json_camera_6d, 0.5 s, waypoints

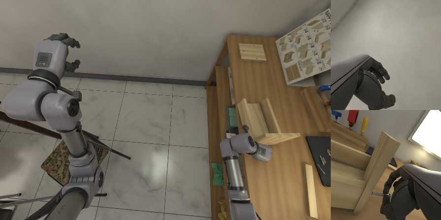R 472 208 747, 25 33 91, 92 20 -33, 0, tips 15 38 108, 21 53 109, 5 45 65, -12 42 57, -28 39 52. L -294 -185 474, -4 -40 92, -9 91 40, 36, tips 15 -22 124, 23 -72 125, 5 -72 126, -13 -72 122, -33 -73 110. Base. Head 0 66. Camera 1608, 0 -41 -91
{"right": {"position": [0.472, 0.208, 0.747], "rotation": [0.286, -0.923, 0.257, 0.925, 0.196, -0.327], "gripper": 0.000, "thumb": [0.015, 0.038, 0.108], "index": [0.021, 0.053, 0.109], "middle": [0.005, 0.045, 0.065], "ring": [-0.012, 0.042, 0.057], "little": [-0.028, 0.039, 0.052]}, "left": {"position": [-0.294, -0.185, 0.474], "rotation": [0.996, 0.064, 0.068, -0.085, 0.914, 0.397], "gripper": 0.036, "thumb": [0.015, -0.022, 0.124], "index": [0.023, -0.072, 0.125], "middle": [0.005, -0.072, 0.126], "ring": [-0.013, -0.072, 0.122], "little": [-0.033, -0.073, 0.110]}, "base": [0.000, 0.000, 0.000], "head": [0.000, 1.150]}

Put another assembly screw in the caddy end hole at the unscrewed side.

{"right": {"position": [0.473, 0.203, 0.750], "rotation": [0.286, -0.923, 0.257, 0.925, 0.196, -0.327], "gripper": 0.000, "thumb": [0.017, 0.041, 0.107], "index": [0.021, 0.051, 0.107], "middle": [0.005, 0.045, 0.065], "ring": [-0.012, 0.042, 0.057], "little": [-0.027, 0.040, 0.052]}, "left": {"position": [-0.294, -0.185, 0.474], "rotation": [0.996, 0.064, 0.068, -0.085, 0.914, 0.397], "gripper": 0.036, "thumb": [0.015, -0.021, 0.124], "index": [0.023, -0.072, 0.125], "middle": [0.005, -0.072, 0.125], "ring": [-0.013, -0.072, 0.122], "little": [-0.033, -0.073, 0.110]}, "base": [0.000, 0.000, 0.000], "head": [-0.001, 1.150]}
